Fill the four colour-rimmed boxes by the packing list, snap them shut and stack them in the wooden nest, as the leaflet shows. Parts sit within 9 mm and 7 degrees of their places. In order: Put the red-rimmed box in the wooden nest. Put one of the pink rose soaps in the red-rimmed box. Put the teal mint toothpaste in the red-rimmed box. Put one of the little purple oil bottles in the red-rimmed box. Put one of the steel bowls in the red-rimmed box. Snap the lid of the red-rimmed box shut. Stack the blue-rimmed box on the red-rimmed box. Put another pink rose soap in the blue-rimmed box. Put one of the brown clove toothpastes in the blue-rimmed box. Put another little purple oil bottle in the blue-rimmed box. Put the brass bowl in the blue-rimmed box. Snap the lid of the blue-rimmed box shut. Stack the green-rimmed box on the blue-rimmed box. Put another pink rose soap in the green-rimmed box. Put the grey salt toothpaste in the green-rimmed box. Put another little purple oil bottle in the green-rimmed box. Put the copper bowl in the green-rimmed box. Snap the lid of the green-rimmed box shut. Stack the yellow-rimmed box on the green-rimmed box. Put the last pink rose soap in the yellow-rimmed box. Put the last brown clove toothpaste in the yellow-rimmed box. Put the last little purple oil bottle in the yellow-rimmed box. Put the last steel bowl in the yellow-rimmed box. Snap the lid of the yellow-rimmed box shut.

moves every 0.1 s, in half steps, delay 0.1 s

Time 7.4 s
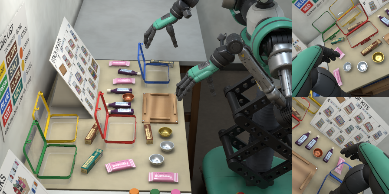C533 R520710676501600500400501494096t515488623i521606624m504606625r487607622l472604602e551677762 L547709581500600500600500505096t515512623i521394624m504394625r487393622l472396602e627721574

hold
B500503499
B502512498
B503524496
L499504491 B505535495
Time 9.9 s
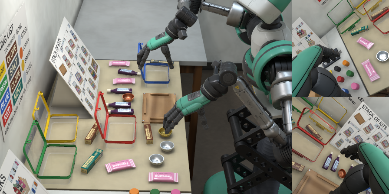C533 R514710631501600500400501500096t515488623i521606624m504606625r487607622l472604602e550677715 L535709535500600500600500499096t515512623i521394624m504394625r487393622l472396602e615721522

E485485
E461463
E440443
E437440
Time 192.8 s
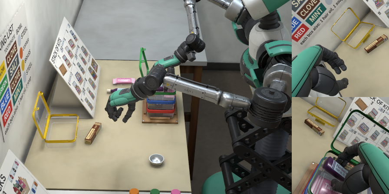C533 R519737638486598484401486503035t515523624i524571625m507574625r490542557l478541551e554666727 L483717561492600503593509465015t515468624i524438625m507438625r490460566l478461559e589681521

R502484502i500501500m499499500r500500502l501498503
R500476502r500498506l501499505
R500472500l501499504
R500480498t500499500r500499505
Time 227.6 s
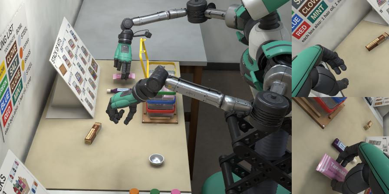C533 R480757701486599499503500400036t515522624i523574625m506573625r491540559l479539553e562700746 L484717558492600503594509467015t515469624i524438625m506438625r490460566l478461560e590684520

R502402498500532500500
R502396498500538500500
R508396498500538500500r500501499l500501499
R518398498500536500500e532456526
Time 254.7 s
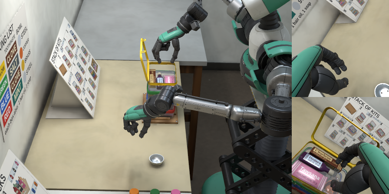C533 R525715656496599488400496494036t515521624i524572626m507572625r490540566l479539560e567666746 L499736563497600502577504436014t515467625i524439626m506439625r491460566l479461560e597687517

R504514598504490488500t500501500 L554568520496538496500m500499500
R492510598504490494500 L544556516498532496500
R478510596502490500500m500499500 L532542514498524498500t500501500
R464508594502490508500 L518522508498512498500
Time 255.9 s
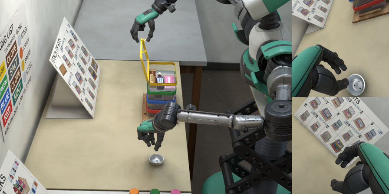C533 R498720712492600494404491472034t515522624i524571625m507571625r490540566l479539560e597685769 L511751568500600500554500416016t515469625i524438626m506438625r491460566l479461560e599690517

R436500562504492500500
R448498550504494502500
R462500538502496502500
R478498520
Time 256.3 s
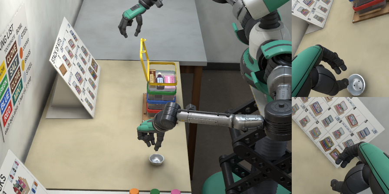C533 R486720724492600496406491466034t515522624i524571625m507571625r490540566l479539560e591683766 L511751568500600500554500416016t515469625i524438626m506438625r491460566l479461560e599689517

hold
R500498500502500500500
hold
hold
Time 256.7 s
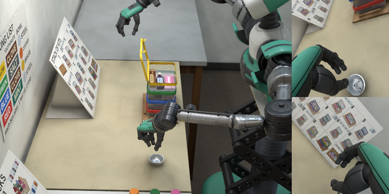C533 R484720726492600497406492466034t515522624i524571625m507571625r490540566l479539560e589683766 L511751568500600500554500416016t515469625i524438626m506438625r491460566l479461560e599689517

L500510506
R502500500 L500520510
L500524508
L500526502
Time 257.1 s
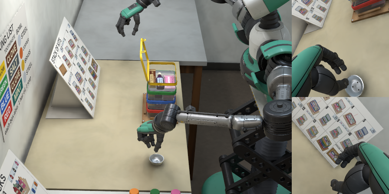C533 R484720726492600497406492466034t515522624i524571625m507571625r490540566l479539560e589683766 L511754569500600500554500416016t515469625i524438626m506438625r491460566l479461560e599690517

L500530500
L500534500
L502532500
L502524498t500496500i500504500m500503500
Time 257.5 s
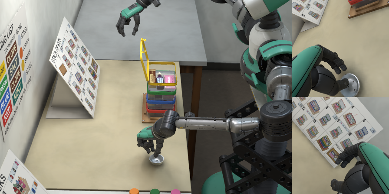C533 R484720726492600497406492466034t515522624i524571625m507571625r490540566l479539560e589683766 L510761569500600500554500416016t515469625i524438626m506438625r491460566l479461560e597691517

L500514500t500494500i500506500m500505500
L500508500t500494500i500506500
Lt500494500i500506500m500505500
Lt500495500i500506500m500505500
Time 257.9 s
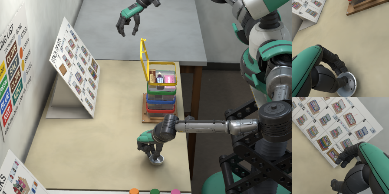C533 R484720726492600497406492466034t515522624i524571625m507571625r490540566l479539560e589683766 L510764569500600500554500416005t515463625i524444626m506442625r491460566l479461560e596691517

Lt500494499m500505500
Lt500497499m500501500
L500496500t501492497i498506497m500502498r499499499l500500499
L500484500t502486495i498508497m499504497r500500497l501500497
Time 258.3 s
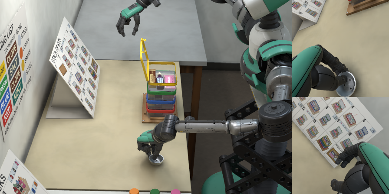C533 R484720726492600497406492466034t515522624i524571625m507571625r490540566l479539560e589683766 L511763569500600500554500416000t515461625i525447627m506446626r491460566l479461560e596691517

L500466500500498502500t502483494i498508497m499506497r500500497
L500444502500496502500r500500497l501499497
L500424502500492500500t502486495m500506497r500500497l501500497
L500406502502486500500i497508497r500500497l500500498
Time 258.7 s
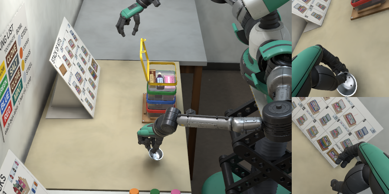C533 R484720726492600497406492466034t515522624i524571625m507571625r490540566l479539560e589683766 L510754569499600500556501417000t515458624i524448626m506446625r490460562l479461556e599691517

L500396502502482500500r500500497l500500498
L502392504502480500500
L502392508502478500500r500499497l500499498
L508394520502480502500
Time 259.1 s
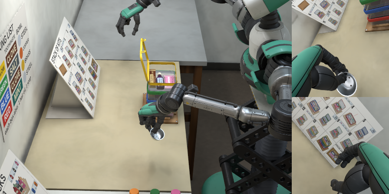C533 R484720726492600497406492466034t515522624i524571625m507571625r490540566l479539560e589683766 L511732570499600501567502426000t514458624i524448626m506447624r490460559l479460554e603689516

L514398532502480500500
L522414554502480500500r499499499l500499498
Re500500502 L530432574502480500500e488478504
L538456590502480500500e484476506
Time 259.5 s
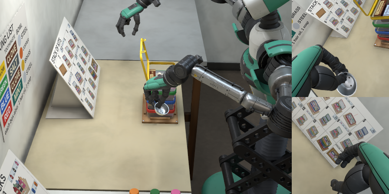C533 R484720726492600497406492466034t515522624i524571625m507571625r490540566l479539560e589683766 L515713579497600502578503438000t514458624i524448626m506447624r490459557l478459552e603686516

L542476598502480500500r500498499l500499499e478474508
L540492602502480500500e466472512
Re500498500 L536496604502480500500e452462520
L530498606502478500500
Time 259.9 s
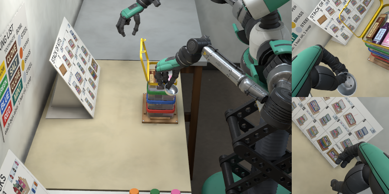C533 R484720726492600497406492466034t515522624i524571625m507571625r490540566l479539560e589683766 L524708602496600501588505452000t514458624i524448626m506447624r490457556l478458551e595678519

L526498608502478500500
L518500608502480500500
L510500608502480500500e414432578
L498498610502478502500e416430596
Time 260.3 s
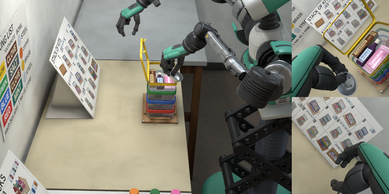C533 R484720726492600497406492466034t515522624i524571625m507571625r490540566l479539560e589682766 L528708622494600501594506465000t514458624i524448626m506447624r490457556l478458550e582669527

L490500608502478502500e422440606
L484502608502478500500e428454616
L480500606502480502500e440462622
L480504602500480502500e452472622
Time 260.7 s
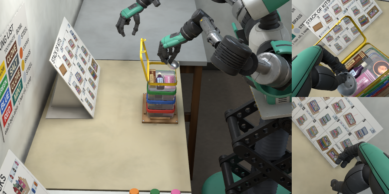C533 R484720726492600497406492466034t515522624i524571625m507571625r490540566l479539560e589682766 L526708645493600501598507481000t514458624i524448626m506447624r490457556l478458550e565656550

L482510592500480502500
L486520568500484502500
L492526542502490502500
L496520516502494502500
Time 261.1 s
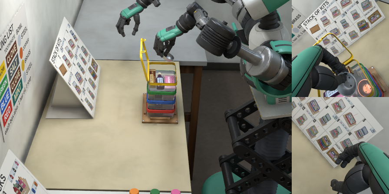C533 R484720726492600497406492466034t515522624i524571625m507571625r490540566l479539560e589682766 L522712662491600500599508494000t514458624i524448626m506447624r490457556l478458550e556652573

hold
hold
L502498500
R500500500
hold
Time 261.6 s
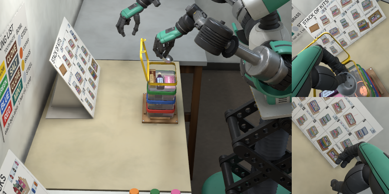C533 R484720726492600497406492466034t515522624i524571625m507571625r490540566l479539560e589682766 L522713663491600500599509496000t514458624i524448626m506447624r490457556l478458550e555653577

L502508498
L504522492500502500500
L504534492
L502540496
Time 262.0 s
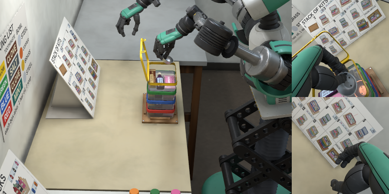C533 R484720726492600497406492466034t515522624i524571625m507571625r490540566l479539560e589682766 L522716663491600500599509495000t514458624i524448626m506447624r490457556l478458550e555654576

L500540498e494510508
L500538500e494508508
L502530500e494508504
L502522500
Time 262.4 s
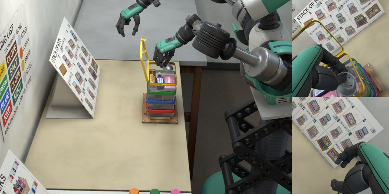C533 R484720726492600497406492466034t515522624i524571625m507571625r490540566l479539560e589682766 L522724662491600500599509495000t514458624i524448626m506447624r490457556l478458550e553656577

L502516498498500498500t501493498i499504499m500502499
L502508500t500501500i500501500m500501500
L502502500500500500500i500500499m500499500
L502498500t500501500i500496501m500499500
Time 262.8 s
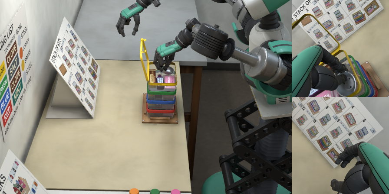C533 R484720726492600497406492466034t515522624i524571625m507571625r490540566l479539560e589682766 L523728663492600500600508495000t514460624i524447627m506446625r490457556l478458550e552657578

L500494498t500499499i500498500m500500499
L498490498t500499500
L496484500t501506500i500493499m500494500r500501501l500501501
L494478500t501507499i501488498m500493500r500501502l501503503
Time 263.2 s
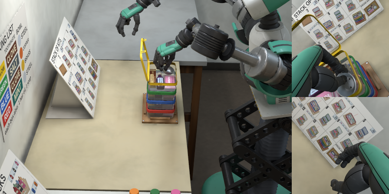C533 R484720726492600497406492466034t515522624i524571625m507571625r490540566l479539560e589682766 L523727662491600500599509495000t514461624i523448626m506445624r490457556l478458550e552657577

L496478500t501506500i500491499m500494501r500502506l500501504
Lt500502500i500497500m500499501r500501504l501502504
Ll501501505
Li500502500r500502503
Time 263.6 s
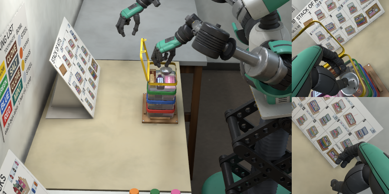C533 R484720726492600497406492466034t515522624i524571625m507571625r490540566l479539560e589682766 L522723662491600500599509495015t515468624i524437626m506438625r490459561l478460555e553656577

Lr500502503l500499503
L500492500t500499500i500501500m500501500r500500504l500500502
L500476500500500498500r500500502
L500464500500500496500i500501500r500499502
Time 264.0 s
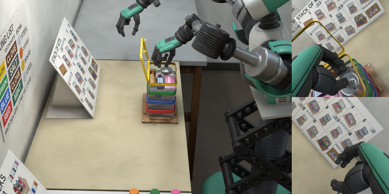C533 R484720726492600497406492466034t515522624i524571625m507571625r490540566l479539560e589682766 L522723662491600500599509495013t515467624i524439626m506439626r490461564l479461559e553656577

L500464500500498494500t501495499i500503499m500503499r500499500
L504472500500498492500t500498500i500503500m500503500r500499501e508488498
L512482500500498492500i500501500m500501500
L518492500500498492500t500496499i499503499m500502499r500500499l500500499
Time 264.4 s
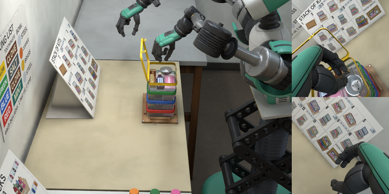C533 R484720726492600497406492466034t515522624i524571625m507571625r490540566l479539560e589682766 L522716662496600500600504496007t515464624i524442625m506442625r490460566l479461559e555654576

L518500500500498494500t500497500i500505500m500505500r500501500l501500500
L512504500t500497500
L506502500500500498500t500498501i500504501m500504501r500500501l500500501
Lt500497501i500504500m500503500
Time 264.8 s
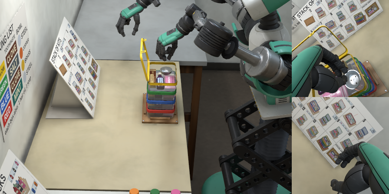C533 R484720726492600497406492466034t515522624i524571625m507571625r490540566l479539560e589682766 L526715662500600500600500497000t515461624i524446626m506446625r490460566l479461559e555654576

Lt500496500
Lt500496499i499504499m500503499r500500499l500500499
L500514498t501492497i499505498m499505498r500500497l500499498
L500542498t500493497i499504498l501500497
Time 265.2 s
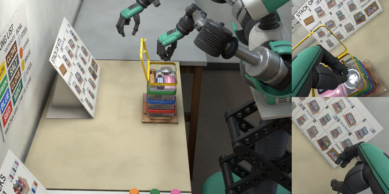C533 R484720726492600497406492466034t515522624i524571625m507571625r490540566l479539560e589682766 L526716662500600500600500497000t515459625i524449626m506449626r490460566l478461560e555654576

L502558498t500497499i500502499m500502499r500500497l501499497
L500552498t500497499i499502499r500500497
L500538500r500499498l500499498e494508506
L502524500
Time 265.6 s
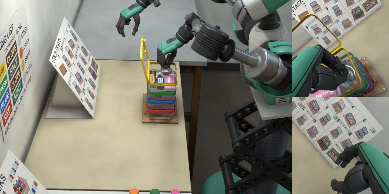C533 R484720726492600497406492466034t515522624i524571625m507571625r490540566l479539560e589682766 L526725662500600500600500497000t515459624i524450625m506450625r490460562l479460556e552658576

L506512500r499499499
L514506500
L514500500t501494498i499503499m500503499
Lt501489496i499506498m499505497r500500499l500500499
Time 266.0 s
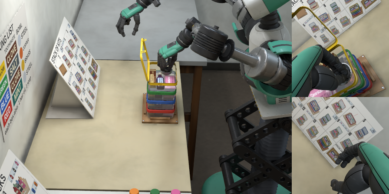C533 R484720726492600497406492466034t515522624i524571625m507571625r490540566l479539560e589682766 L527729662500600500600500497000t515458624i524450625m506450625r490459561l479460555e552658577

L502494500t502486495i498507498m499506497r500499498l500499498
L500482500i498507497r500499497
L500464500l500499498
L500448500t501490496i498506497m500505497r500499498
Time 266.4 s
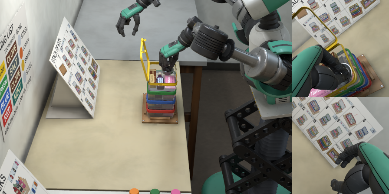C533 R484720726492600497406492466034t515522624i524571625m507571625r490540566l479539560e589682766 L528727662500600500600500497000t515457624i524450626m506450625r490458559l478459553e552657577

L500452500t501488496m500506497
L500474500t501488495r500499499l500500499
Lm499506497r500499499
Lt501489496
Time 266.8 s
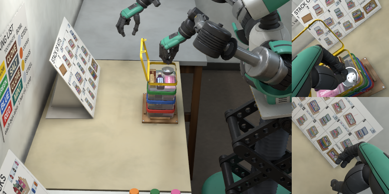C533 R484720726492600497406492466034t515522624i524571625m507571625r490540566l479539560e589682766 L528719662500600500600500497000t515457624i523450625m507450625r490457557l478458552e554655576

Lt501496499i500503499m499502499r500499498l500499498
L502484500t500498499i500502499m500501499r500501500l501500500
L502458500t501498499r500501502l501501502e514478496
L498428500r500502503l501502503
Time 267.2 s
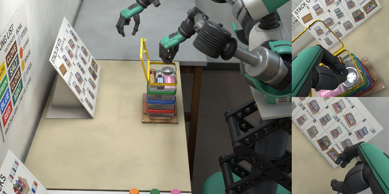C533 R484720726492600497406492466034t515522624i524571625m507571625r490540566l479539560e589682766 L528718662500600500600500497000t515458624i524450625m506450625r490457556l478458550e554655576

L498406500r500501503l501501503
L490394496
L478392492i499502500
L458408484502500502500r500500501e516482492
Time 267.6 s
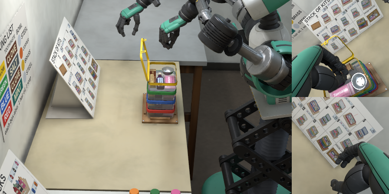C533 R484720726492600497406492466034t515522624i524571625m507571625r490540566l479539560e589682766 L527699662500600500600500497000t515458624i524450625m506450625r490458559l479460554e558649574

L432432476e508492492
L410458468e496508492
L398482464e486518498
L398498464t500496499e484522500
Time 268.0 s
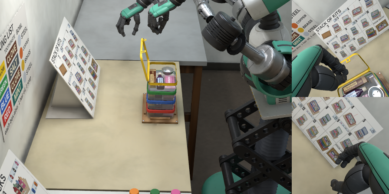C533 R484720726492600497406491466034t515522624i524571625m507571625r490540566l479539560e589682766 L514684658500600500600500497000t515458624i524449626m506450625r490458560l479459554e560647573

L402506466e484522504
L420516472498500502500
L448528482
L478556492
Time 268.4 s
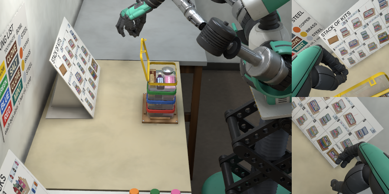C533 R484720726492600497406492466034t515522624i524571625m507571625r490540566l479539560e589682766 L494684651501600500600499497000t515458624i524449626m506450625r490458560l479459554e556652574

L500590498
L524584500e496520474
L546536500e508498476
L562494500e516484476
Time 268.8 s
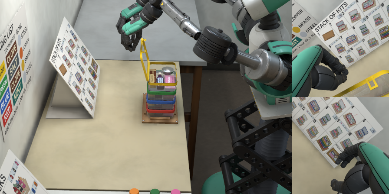C533 R484720726492600497406492466034t515522624i524571625m507571625r490540566l479539560e589682766 L492700650500600500600500497000t515458624i524449626m506450625r490458560l479459554e554658570

L570482500e516484478
L572488500e516484480
L572498500500500498500e516486480
L572510500e514490482
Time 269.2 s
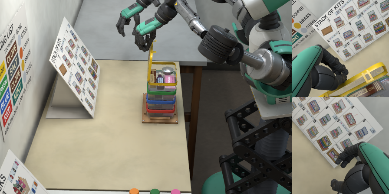C533 R484720726492600497406492466034t515522624i524571625m507571625r490540566l479539560e589682766 L506698650499600500600501497000t515458624i524449626m506450625r490458560l479459554e557654565

L570518500e510494484
L566530500t501497499e506498488
L560538500e502502492
L552550500500500498500e498506496
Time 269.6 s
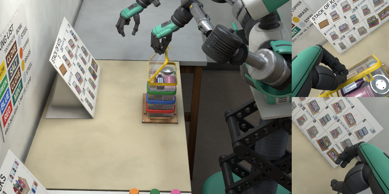C533 R484720726492600497406491466034t515522624i524571625m507571625r490540566l479539560e589682766 L521702649499600500600501497000t515458624i524449626m506450625r490458560l479459554e560653562

L544556500t500497499e496508500
L534554500
L522546500
L512534500
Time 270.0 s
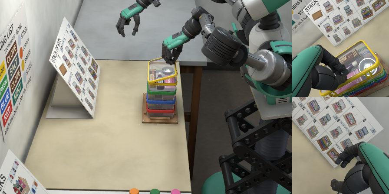C533 R484720726492600497406492466034t515522624i524571625m507571625r490540566l479539560e589682766 L530714649499600500600501497000t515458624i524449626m506450625r490458560l479459554e559654562

L506524500
L504518500
L502514500
L500512500t500494498i499503498m500503499l500500501
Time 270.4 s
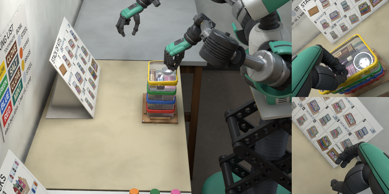C533 R484720726492600497406492466034t515522624i524571625m507571625r490540566l479539560e589682766 L532720649499600500600501497000t515458624i524449626m506450625r490458560l479459554e557656562

L500510500t500496499i499502499m500502499
hold
Lt501492497i499504498m499503498
Lt501487495i498507497m499506497r500500499l500500498
